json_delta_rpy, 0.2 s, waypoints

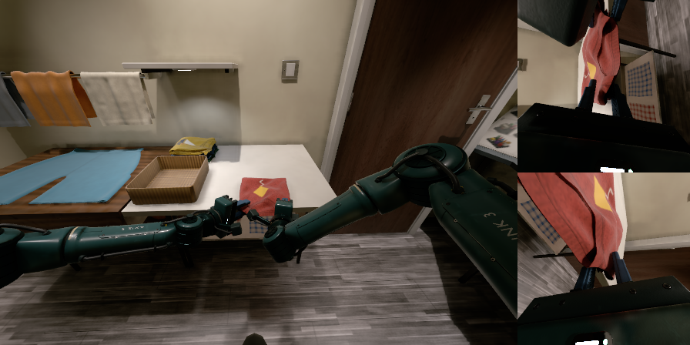R 559 -98 22, 93 -21 -31, 30 -7 95, 30. L 555 35 22, 74 -60 -32, -25 20 -95, 27. Base. Head -1 31. Camera 119 -2 425, 85 -2 -52, -2 -100 0

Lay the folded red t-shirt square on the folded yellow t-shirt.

{"right": {"position": {"x": -2.0, "y": 0.0, "z": -6.0}, "rotation": {"roll": 0.0, "pitch": 0.0, "yaw": 0.1}, "grip": 0.19}, "left": {"position": {"x": -1.0, "y": 1.0, "z": -6.0}, "rotation": {"roll": -0.1, "pitch": 0.0, "yaw": 0.0}, "grip": 0.15}, "base": {"forward": 0.1, "left": 0.0, "turn_left": 0.0}}
